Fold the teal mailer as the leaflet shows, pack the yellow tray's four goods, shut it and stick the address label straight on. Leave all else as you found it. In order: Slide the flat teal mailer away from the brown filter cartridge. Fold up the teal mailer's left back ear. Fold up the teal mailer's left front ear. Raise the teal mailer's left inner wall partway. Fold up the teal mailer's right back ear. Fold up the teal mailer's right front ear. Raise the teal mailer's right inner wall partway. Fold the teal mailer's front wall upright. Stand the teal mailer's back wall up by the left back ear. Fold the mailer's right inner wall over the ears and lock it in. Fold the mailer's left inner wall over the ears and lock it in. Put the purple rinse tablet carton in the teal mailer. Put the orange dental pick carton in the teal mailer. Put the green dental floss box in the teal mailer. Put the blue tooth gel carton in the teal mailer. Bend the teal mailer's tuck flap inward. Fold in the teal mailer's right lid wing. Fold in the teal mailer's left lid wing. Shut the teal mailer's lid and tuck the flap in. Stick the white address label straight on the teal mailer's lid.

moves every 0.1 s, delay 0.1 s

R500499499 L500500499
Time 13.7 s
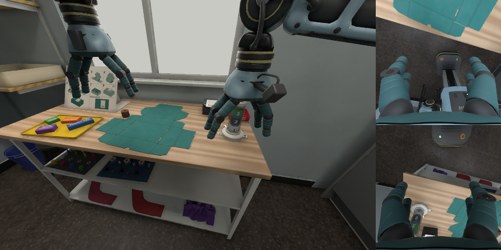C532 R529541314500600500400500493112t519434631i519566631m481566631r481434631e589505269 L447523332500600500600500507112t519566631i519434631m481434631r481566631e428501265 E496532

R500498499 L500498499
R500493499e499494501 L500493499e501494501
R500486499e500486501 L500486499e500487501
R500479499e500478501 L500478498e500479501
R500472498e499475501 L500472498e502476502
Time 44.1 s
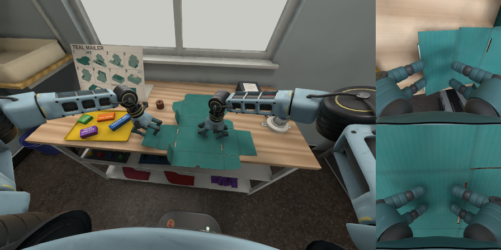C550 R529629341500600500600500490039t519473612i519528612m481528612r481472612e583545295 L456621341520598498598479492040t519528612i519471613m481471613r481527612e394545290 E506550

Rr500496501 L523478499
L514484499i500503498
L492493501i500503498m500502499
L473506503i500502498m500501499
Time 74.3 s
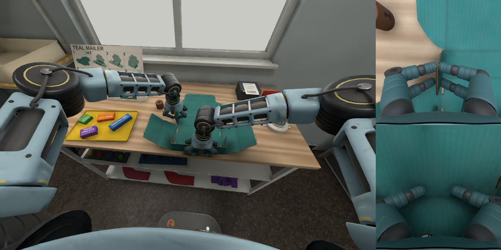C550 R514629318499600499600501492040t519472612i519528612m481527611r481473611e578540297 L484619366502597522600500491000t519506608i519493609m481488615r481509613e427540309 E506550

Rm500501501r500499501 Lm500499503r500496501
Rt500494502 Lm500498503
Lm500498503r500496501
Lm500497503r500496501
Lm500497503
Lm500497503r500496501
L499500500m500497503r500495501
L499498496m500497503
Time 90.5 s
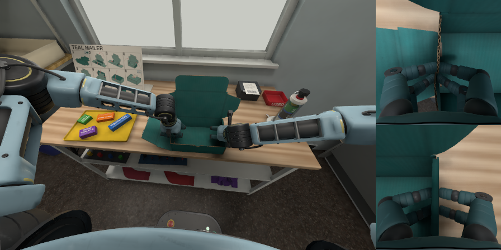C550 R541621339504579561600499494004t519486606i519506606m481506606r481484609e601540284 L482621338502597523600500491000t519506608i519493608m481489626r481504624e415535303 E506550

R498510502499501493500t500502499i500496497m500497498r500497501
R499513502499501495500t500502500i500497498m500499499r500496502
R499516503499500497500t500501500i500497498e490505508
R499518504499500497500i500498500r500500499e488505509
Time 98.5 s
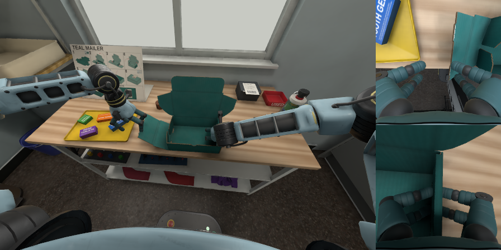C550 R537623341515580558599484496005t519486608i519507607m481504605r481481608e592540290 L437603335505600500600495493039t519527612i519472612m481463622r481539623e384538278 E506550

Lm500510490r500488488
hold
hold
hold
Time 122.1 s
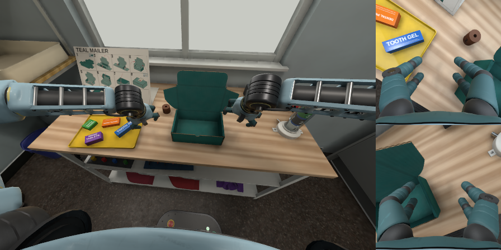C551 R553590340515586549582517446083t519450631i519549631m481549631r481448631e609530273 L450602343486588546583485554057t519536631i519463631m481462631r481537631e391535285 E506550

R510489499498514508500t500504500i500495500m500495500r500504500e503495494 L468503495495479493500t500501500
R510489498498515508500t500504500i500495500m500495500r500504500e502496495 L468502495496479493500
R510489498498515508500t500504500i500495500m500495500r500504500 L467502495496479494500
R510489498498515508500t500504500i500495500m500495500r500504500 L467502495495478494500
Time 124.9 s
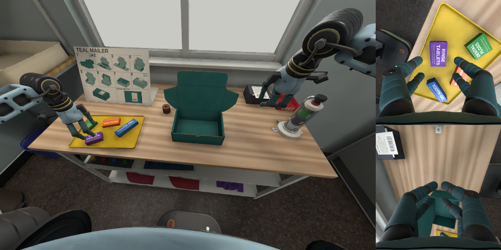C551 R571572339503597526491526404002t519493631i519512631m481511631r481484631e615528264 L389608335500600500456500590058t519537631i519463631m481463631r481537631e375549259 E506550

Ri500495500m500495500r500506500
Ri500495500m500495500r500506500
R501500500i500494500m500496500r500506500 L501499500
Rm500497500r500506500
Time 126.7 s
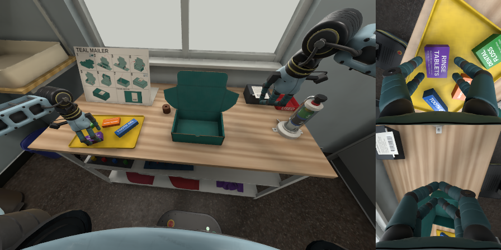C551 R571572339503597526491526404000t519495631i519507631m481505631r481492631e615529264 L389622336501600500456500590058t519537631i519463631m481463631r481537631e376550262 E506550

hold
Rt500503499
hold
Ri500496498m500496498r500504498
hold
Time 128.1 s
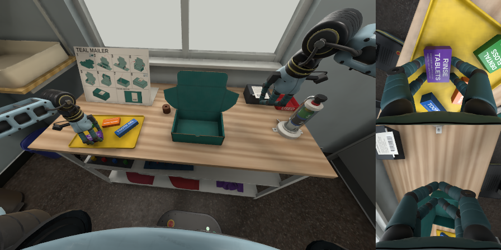C551 R571572339503597526491526404000t519494631i519507631m481505630r481492631e615529264 L389624336500600500456500590041t519528631i519470632m481471632r481529632e376550262 E506550

L501500499t500494499i500510498m500510498r500491498
Lt500490498i500515496m500516496r500487496
Lr500486496
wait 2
Rr500503498 L500483499
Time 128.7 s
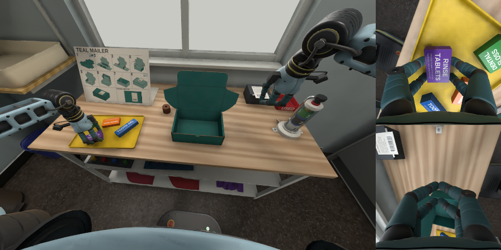C551 R571572339503597526491526404000t519494631i519507631m481505630r481492631e615529264 L389624336500600500456500590039t519527631i519472631m481472631r481527631e376550262 E506550

L502467500
L507458501500501500500
L516460502500502500500
L531468504500505500500
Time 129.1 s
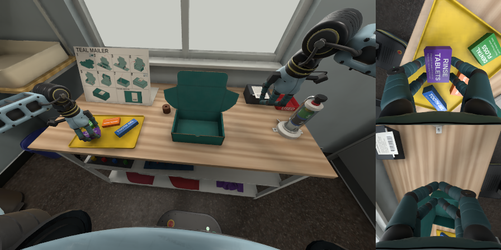C551 R571572339503597526491526404000t519494631i519507631m481505630r481492630e615529264 L390614336500600500457500590039t519527631i519472631m481472631r481527631e376549261 E506550

Rt500501499 L545477507500507500500
L555484508499508500500e511485526
L561488509499509500500
Rt500502499 L563490509500509500500
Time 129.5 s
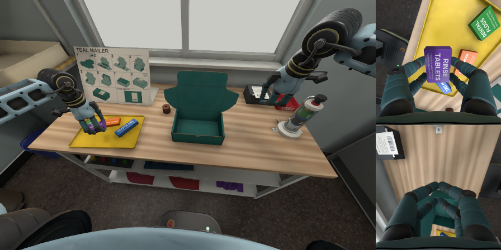C551 R571572339503597526491526404000t519494631i519507631m481505630r481492630e615529264 L405606339500600500464500593039t519527631i519472631m481472631r481527631e379545269 E506550

L564490510500509500500
L565491510500509499500
L565490510500509499500
L565491510500509499500
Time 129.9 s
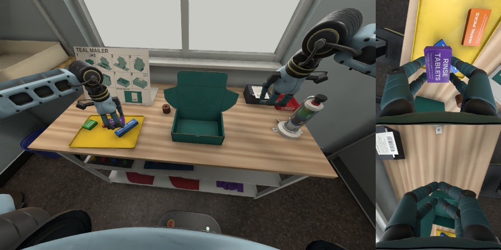C551 R571572339503597526491526404000t519494631i519507631m481505630r481492630e615528264 L427603343499600500474500597039t519527631i519472631m481472631r481527631e386540281 E506550

L565491510500510499500e534487536
L565491509501510499500e538487535
L564492508501509499500e540490533
L564494506501509499500e543491531
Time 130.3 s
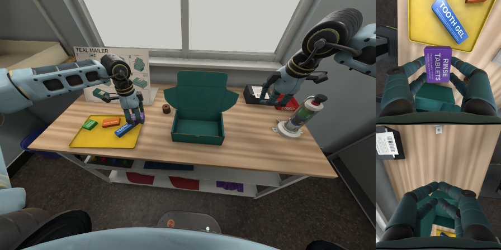C551 R571572339503597526491526404000t519494631i519507631m481505630r481492630e615529263 L450600346500600500486500599039t519527631i519472631m481472631r481527631e399536293 E506550

L564496505500509499500
L565498503500508499500
L565500501501508499500
L565502499501508499500
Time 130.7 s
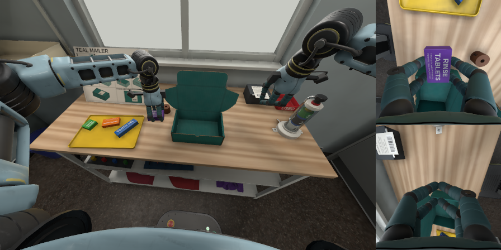C551 R571572339503597526491526404000t519494631i519507631m481505630r481492630e615528263 L472599348500600499496501600039t519527631i519472631m481472631r481527631e414534302 E506550

L565504498501508499500
Ri500497499 L561507498500508499500
L555513498500507499500
L541523498501505499500
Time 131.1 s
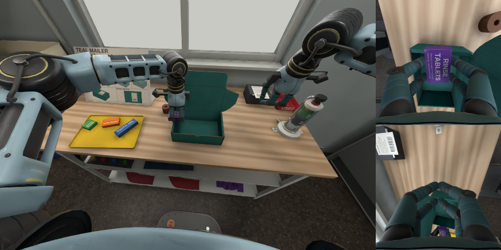C551 R571572339503597526491526404000t519494631i519507631m481505630r481492630e615528263 L494601348500600499506501600039t519527631i519472631m481472631r481527631e432536308 E506550

Ri500497498 L525535498501503499500
L511545499
L503549500
L500543500
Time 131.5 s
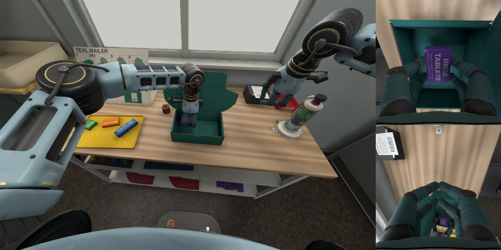C551 R571572339502597526491526404000t519494631i519507630m481505630r481492630e615528263 L503613348500600499509501600039t519527631i519472631m481472631r481527631e439543310 E506550

L498533500
L499518499
hold
L499502499
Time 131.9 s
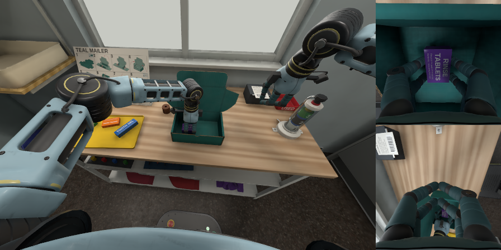C551 R571572339502597526491526404000t519494630i519507630m481505630r481492630e615528263 L503624348500600500509500600039t519527631i519472631m481472631r481527631e439547310 E506550

hold
hold
hold
Ri500496499
hold
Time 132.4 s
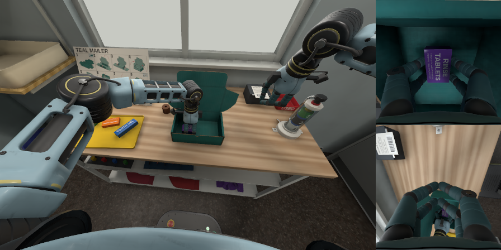C551 R571572339502597526491526404000t519494630i519507630m481505630r481492630e615528263 L503624348500600500509500600039t519527631i519472631m481472631r481527631e439547310 E506550

L498499499
hold
L498499499
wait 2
Lt500496499i500507499m500507499r500493499
Lt500501500i500501500m500501500r500501500
Lt500502500i500498500m500498500r500502500
Lt500504500i500496500m500496500r500504500
Lt500504500i500496500m500496500r500503500
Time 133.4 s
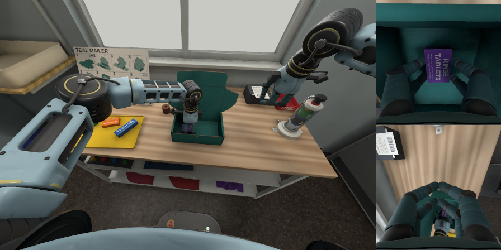C551 R571572339502597526491526404000t519494631i519507631m481505630r481492630e615528263 L503624348500600500509500600043t519529631i519470631m481471632r481530631e439547310 E506550

Lt500503500r500503500
Li500499500
Lt500501500
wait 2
L499481499t500504500i500497500m500496500r500503500
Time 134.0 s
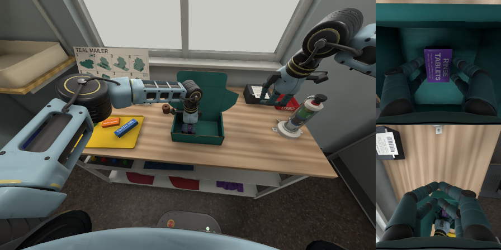C551 R571572339502597526491526404000t519494631i519507631m481505630r481492630e615528263 L503624348500600500509500600049t519533631i519467631m481468632r481533631e439547310 E506550

L499462499
L498448499t500503500i500497500r500503500
L496447499e495473496
L485455500500499500500
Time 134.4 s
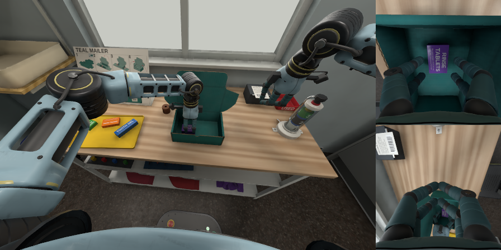C551 R571572339502597526491526404000t519494631i519507631m481505630r481492630e615528263 L503612348501600500509500600055t519536631i519465631m481464632r481535631e437540309 E506550

L472466500500498500500
L455479500500496500500
L442488501499496500500
L435495501499495501500
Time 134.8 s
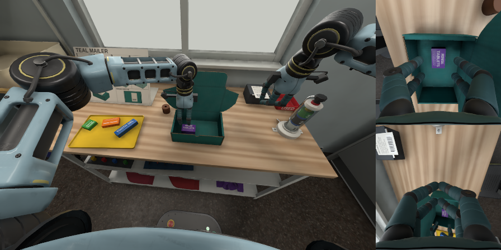C551 R571572339502597526491526404000t519494631i519507631m481505630r481492630e615528263 L492601348501600501506499600055t519536631i519465631m481464632r481536631e425535306 E506550

L433497502499495501500
L433499503500494501500
L433501504500494500500
L433503505500494500500
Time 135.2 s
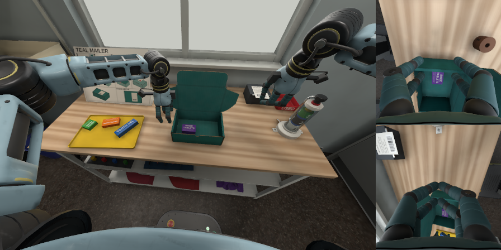C551 R571572339502597526491526404000t519494631i519507631m481505630r481492630e615529263 L470599349501600500500500600055t519536631i519465631m481464632r481536631e408535300 E506550

L433504506499494501500
L434505507499494501500e471504479
L434507509500494501500
L434508509500493501500
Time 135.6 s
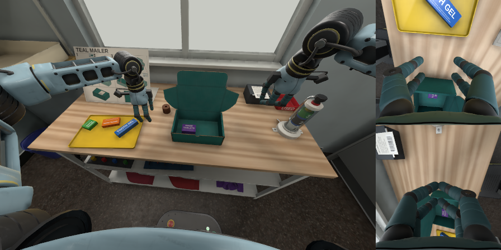C551 R571572339502597526491526404000t519494631i519507631m481505630r481492630e615529263 L447601352501600500493500600055t519536631i519465631m481464632r481536631e397537292 E506550

L435508509500493501500
L435508509500493501500
L435508509500493501500
L435508509500493501500
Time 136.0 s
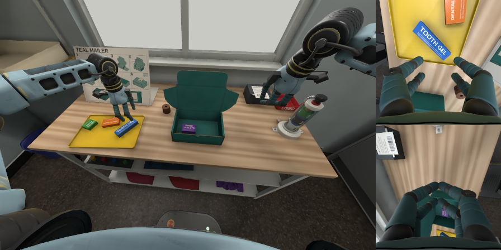C551 R571571339502597526491526404000t519494631i519507631m481505630r481492630e615528263 L424604355501600500485500599055t519536631i519465631m481464632r481536631e390541286 E506550

L436507509500493501500
L442507509501494501500
L451507507501495501500
L468506504
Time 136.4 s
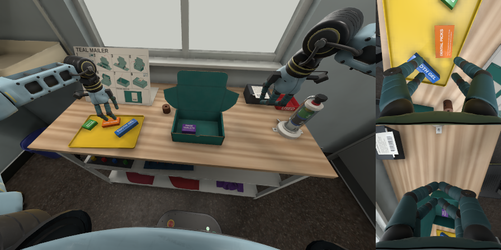C551 R571571339503597526491526404000t519494631i519507631m481505630r481492630e615528263 L403607359501600500477501597055t519536631i519464631m481464632r481536631e388543284 E506550

L484504502
hold
hold
hold
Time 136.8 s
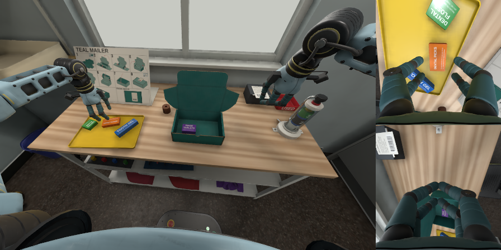C551 R571571339503597526491526404000t519494631i519507631m481505630r481492630e615528263 L397608360500600500475500597055t519536631i519464631m481464632r481536631e388544284 E506550

hold
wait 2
L502499499
hold
L502499499
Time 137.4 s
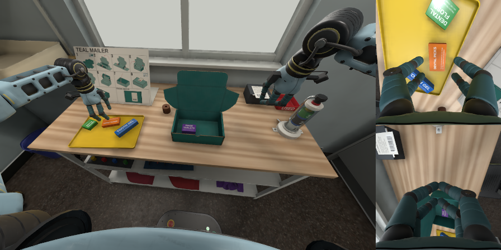C551 R571571339503597526491526404000t519494631i519507631m481505630r481492630e615528263 L397608360500600500475500597055t519536631i519464631m481464632r481536631e388544284 E506550

hold
hold
hold
L501513498t500502500i500498500m500498500r500502500e502501503
L501526497500502500500e502505503
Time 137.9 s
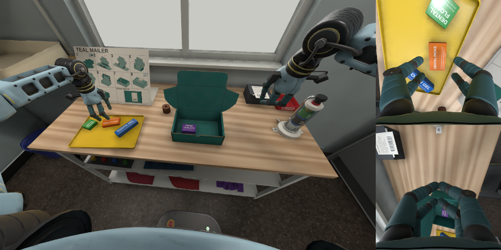C551 R571571339503597526491526404000t519494631i519507631m481505630r481492630e615528263 L397608360500600500475500597055t519536631i519464631m481464632r481536631e388544284 E506550

L501532497i500498500e503507505
L500530498
L500525498
L501521499
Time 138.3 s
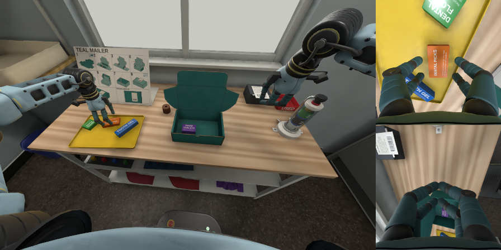C551 R571571339503597526491526404000t519494631i519507631m481505630r481492630e615528263 L397619359500600500477500597059t519538631i519463631m481462631r481537631e389547285 E506550

L501514498
L501507499
hold
hold
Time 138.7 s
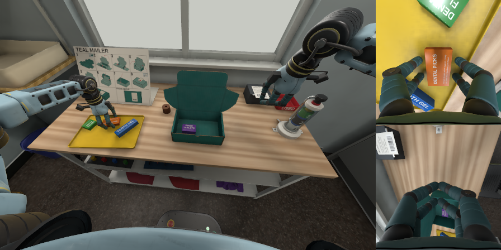C551 R571571339503597526491526404000t519494631i519507631m481505630r481492630e615528263 L397624359500600500477500597059t519538631i519463631m481462631r481537631e389548286 E506550

hold
Lt500495500i500505500m500505500r500495500
hold
Lt500495500i500505500
Lt500495500i500505500m500505500r500495500
Lt500495500i500505500m500505500r500495500
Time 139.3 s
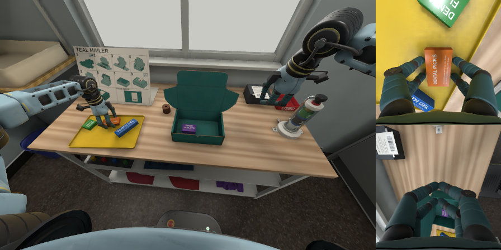C551 R571571339503597526491526404000t519494631i519507631m481505630r481492630e615528263 L397624359500600500477500597050t519533631i519467631m481467632r481533631e389548286 E506550

Lt500495500i500505500m500505500r500495500
Lt500499500i500501500m500506500r500495500
Lt500498500i500505499m500505499r500496499
Lt500494499i500510498m500510498r500491498
Lt500491498i500515496m500514496r500486496
Lt500491498i500514497
hold
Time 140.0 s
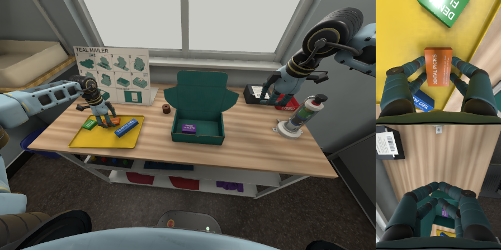C551 R571571339503597526491526404000t519494631i519507631m481505630r481492630e615528263 L397624359500600500477500597042t519529631i519471631m481471631r481529631e389548286 E506550

hold
L500482499
L502467499
L507458498500501500500
L516459496500502500500
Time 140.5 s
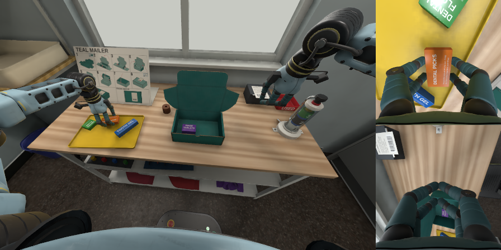C551 R571571339503597526491526404000t519494631i519507631m481505630r481492630e615528263 L398617359500600500477500597042t519529631i519471631m481471631r481529631e388545284 E506550

L530467494500503500500
L544476492500504500500
L556484490499505500500
L562487489499506500500e511490511
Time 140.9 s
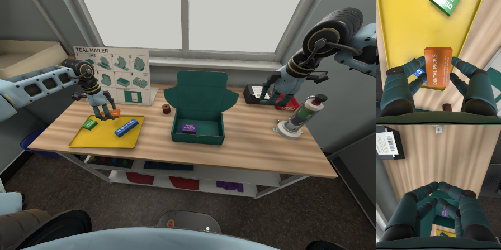C551 R571571339503597526491526404000t519494631i519507631m481505630r481492630e615528264 L409607358500600501481499598042t519529631i519471631m481471631r481529631e388542284 E506550

L564489489499506500500e514490514
L565489489500506499500e516489515
L565489489500506499500
L564489489500507499500
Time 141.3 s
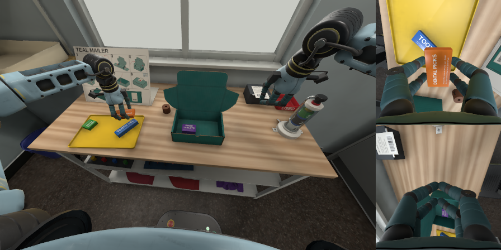C551 R571571339503597526491526404000t519494631i519507631m481505630r481492630e615528263 L431603354500600500488500599042t519529631i519471631m481471631r481529631e393538289 E506550

L564490489500507499500
Ri500497499 L564491489500506499500
L565492490500505499500
L565494491500505500500
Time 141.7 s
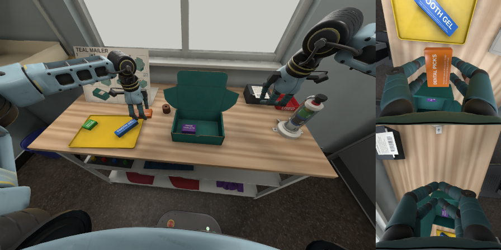C551 R571571339503597526491526404000t519494630i519507631m481505630r481492630e615528263 L453600351500600500495500600042t519529631i519471631m481471631r481529631e402536296 E506550

Ri500497498 L565496492500505499500e541493523
L565498492499505499500
L565499493500504499500
L565501494500503499500
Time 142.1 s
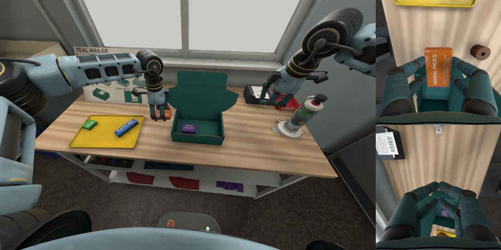C551 R571572339503597526491526404000t519494630i519507630m481505630r481492630e615528263 L475599349500600500501500600042t519529631i519471631m481471631r481529631e417534303 E506550

L565502495500503499500
L565503496500503499500
L565503496501503499500
L564504496501503499500
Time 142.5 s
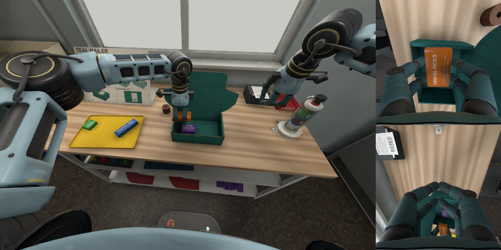C551 R571572339503597526491526404000t519494630i519507630m481505630r481492630e615528263 L498599347500600499505501600042t519529631i519471631m481471631r481529631e436535308 E506550

L561506495501503499500
L555510496501503499500
Ri500496499 L540522497
L525534498
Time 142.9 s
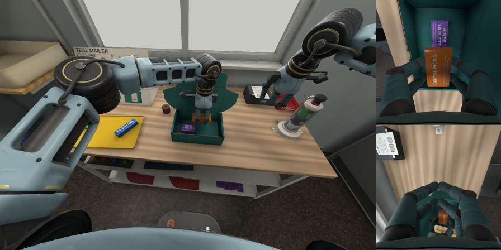C551 R571572339502597526491526404000t519494630i519507630m481505630r481492630e615528263 L519602346500600499509501600042t519529631i519471631m481471631r481529631e454540308 E506550

L510545499
L502549500
L499543500
L499532500
